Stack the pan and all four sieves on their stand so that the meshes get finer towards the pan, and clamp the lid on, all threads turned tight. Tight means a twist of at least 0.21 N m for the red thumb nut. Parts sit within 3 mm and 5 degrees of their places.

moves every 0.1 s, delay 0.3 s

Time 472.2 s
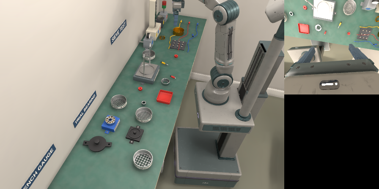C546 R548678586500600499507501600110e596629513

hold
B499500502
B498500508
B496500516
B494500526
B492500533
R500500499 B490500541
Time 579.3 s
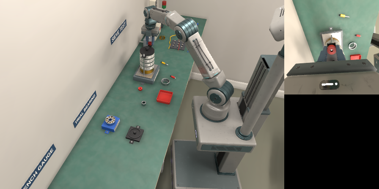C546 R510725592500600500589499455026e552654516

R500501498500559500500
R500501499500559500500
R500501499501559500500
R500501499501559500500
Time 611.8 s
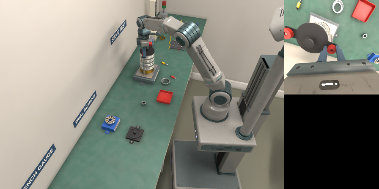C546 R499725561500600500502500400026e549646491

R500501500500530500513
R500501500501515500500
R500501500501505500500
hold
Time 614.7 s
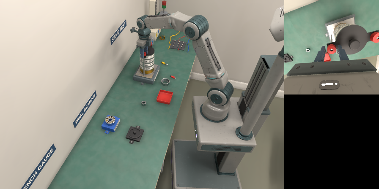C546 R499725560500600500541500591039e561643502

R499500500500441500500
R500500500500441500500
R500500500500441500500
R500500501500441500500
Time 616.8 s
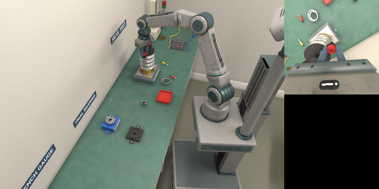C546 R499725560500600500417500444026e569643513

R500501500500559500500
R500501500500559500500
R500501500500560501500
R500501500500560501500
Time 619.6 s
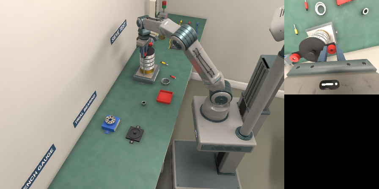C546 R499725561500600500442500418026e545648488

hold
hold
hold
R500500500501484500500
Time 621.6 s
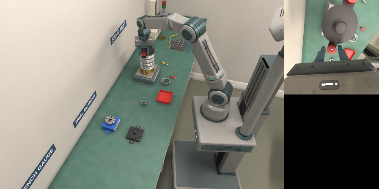C546 R499725560500600500598500518039e557643498

R500500500500441500500
R501500500500441500500
R500500500500441500500
R500500500500441500500
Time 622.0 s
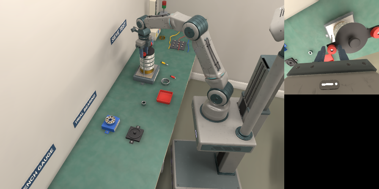C546 R499726560500600500551500586039e560643502

R500500500500441500500
R500500500500441500500
R500500500500441500500
R500500500500441500500
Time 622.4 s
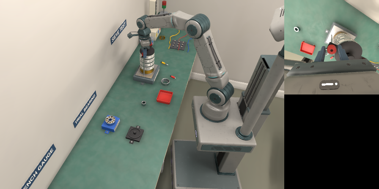C546 R499726560500600500469500595039e563642505

R500500500501441500500
R500499500501441500500
R500499500500441500500
R500500500500441500500
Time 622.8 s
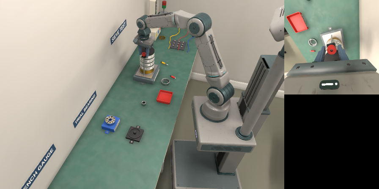C546 R499726560500600500408500539039e566643509

R500500501500444500500
R500500500500455500500
R500500500500470500461
R500500499500485500500
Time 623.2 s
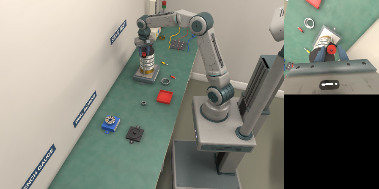C546 R499726560500600500410500457039e569643512

R500500500500495500500
hold
hold
hold
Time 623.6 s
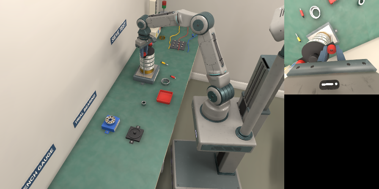C546 R499726560500600500432500426026e570643514

R500500500500516500500
R500500500500534500500
R500500500500548500500
R500500500500555500500
R500500500500558500500
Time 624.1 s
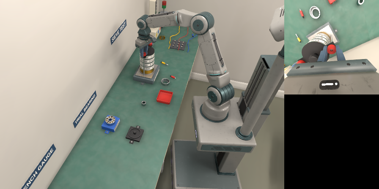C546 R499726560500600500427500432026e570643514

R500500500500559500500
R500501500500559500500
R500501500500559500500
R500501500500559500500
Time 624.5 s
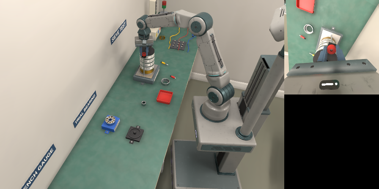C546 R499726560500600501400500500026e567643510

R500501499500559501500
R500501499500559501500
R500501499500559501500
R500501500500559501500
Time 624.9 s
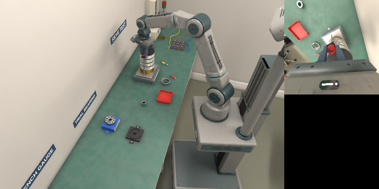C546 R499726560501600500434500575026e564643507

R500501500500559501500
R500501500500559501500
R500501499500559500500
R500501499500559500500
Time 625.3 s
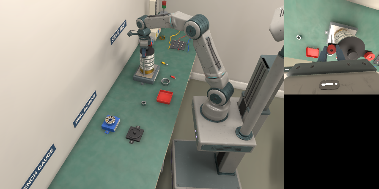C546 R499726560501600500514500599026e561643504

R500501499500559501500
R500501499500558501500
R500501499500558500500
R500501499500559500500
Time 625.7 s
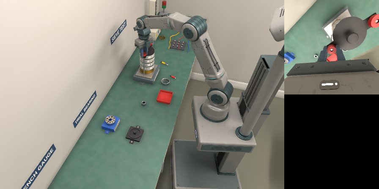C546 R499726560500600500583500555026e558643500

R500501499500559500500
R500501499500559500500
R500501499501559500500
R500501499501559500500
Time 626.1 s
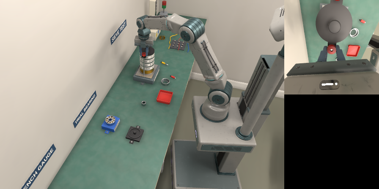C546 R499726560500600499597500474026e555644497

R500501499501559501500
R500501499501559500500
R500501499501559500500
R500501499501559500500
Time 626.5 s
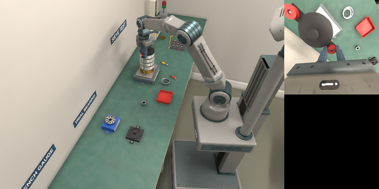C546 R499726560500600500544500410026e551645493

R500501499501556500500
R500501499501545500500
R500501499501530500513
R500501499501515500500
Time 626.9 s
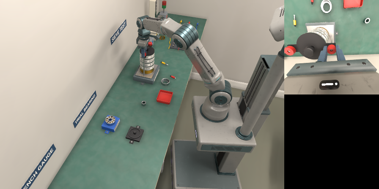C546 R499726561500600500461500408026e546647489

hold
R500500500500501500500
hold
hold
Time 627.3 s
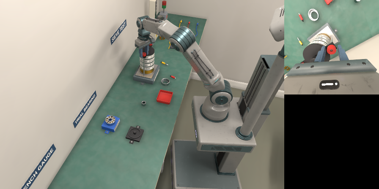C546 R499726560500600500423500436039e543649486

hold
R500500501500483500500
R500500501500465500500
R501500500500452500500
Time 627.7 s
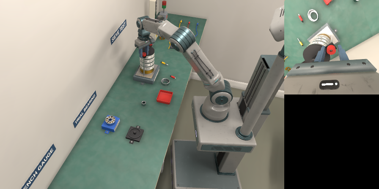C546 R499726560500600500423500437039e543649486

R500500499500446500500
R500500500500442500500
R500500501500441500500
R500499500500441500500
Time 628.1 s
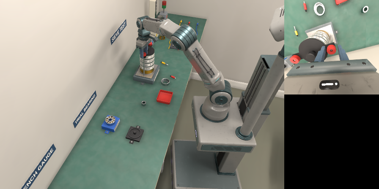C546 R499726560500600500455500411039e546648488

R500499499500441500500
R500500500500441500500
R500500501500441500500
R500500500500442500500
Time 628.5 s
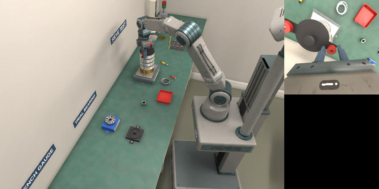C546 R499726560500600500537500407039e551645493

R500499500500442499500
R501500500500441499500
R500500500500441500500
R500500500500441500500
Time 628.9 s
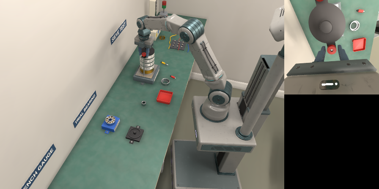C546 R499726560499600500594501466039e555644496

R500500500500441500500
R500500500500441499500
R500500500500441499500
R500500500500441500500
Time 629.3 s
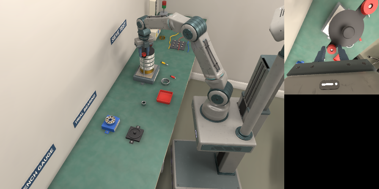C546 R499726560500600500587500549039e558643500

R500500500500442500500
R501499500500442500500
R500499500500441500500
R500500500500441500500
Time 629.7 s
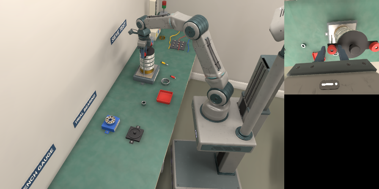C546 R499726560500600500521500598039e561643503

R500501500500441500500
R500500500500441500500
R500500501500441500500
R500500500500441500500
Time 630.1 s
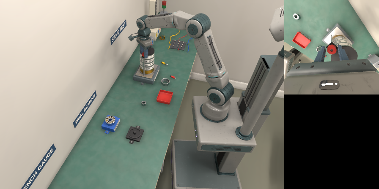C546 R499726560500600500440500580039e564642507

R500500500500441500500
R500499500501441500500
R500500500501444500500
R500500500500456500500
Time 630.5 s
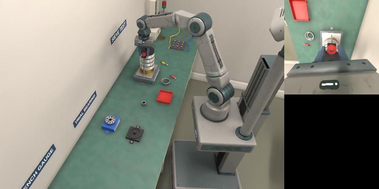C546 R499726560500600500400500508039e567643510

R500500500500470500461
R500500500500484500500
hold
hold
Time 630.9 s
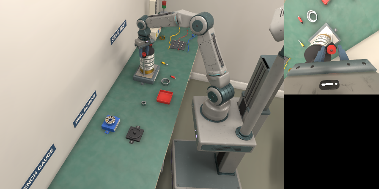C546 R499726560500600501423500436039e570643513

hold
hold
R500500500500517500500
R500500500500535500500
R500500500500549500500
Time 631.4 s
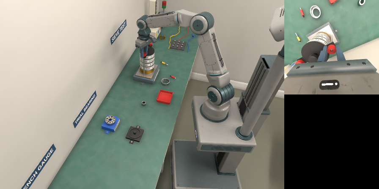C546 R499726560500600501433500426026e570643514

R500500500499556500500
R500501500499560500500
R500501499500560500500
R500501499500560500500
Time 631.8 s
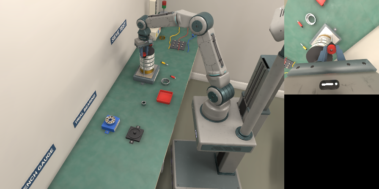C546 R499726560500600501408500460026e569643512

R500501499500560501500
R500501499500560501500
R500501500500560500500
R500501500500561500500
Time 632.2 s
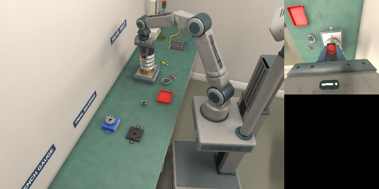C546 R499726560501600500410500544026e565643508

R500501500500561501500
R500501499500560501500
R500501499500560500500
R500501499500560500500
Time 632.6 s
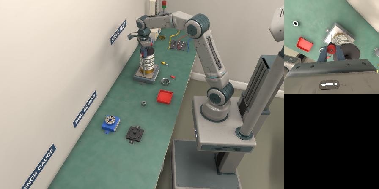C546 R499726560501600500476500597026e562643505

R500501500500560500500
R500501500500560500500
R500501500500560500500
R500501500500561500500
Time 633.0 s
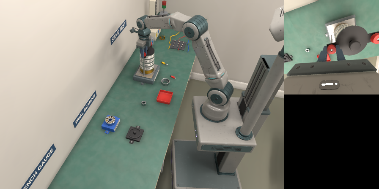C546 R499726560500600500558500581026e559643501

R500501499500561500500
R500501499500560500500
R500501499500559500500
R500501499500553500500
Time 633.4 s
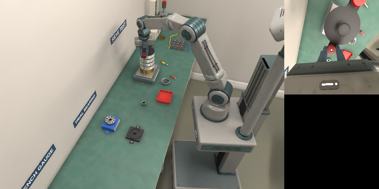C546 R499726560500600499600500508026e556644498

R500501499500545500500
R500501499500533500500
R500501499500524500500
R500501499500522500500
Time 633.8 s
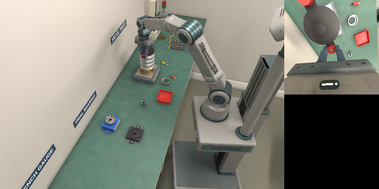C546 R499726560500600500573500432026e552645494

R500501499500523500500
R500501499501524500500
R500501499501525500500
R500501499500526500500e499500498
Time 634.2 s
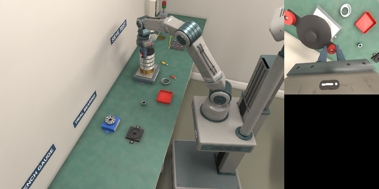C546 R499726560500600500539500408026e550645493

R500501499500526500500
R500501499500525500500
R500501499500525500500
R500501499500521500500
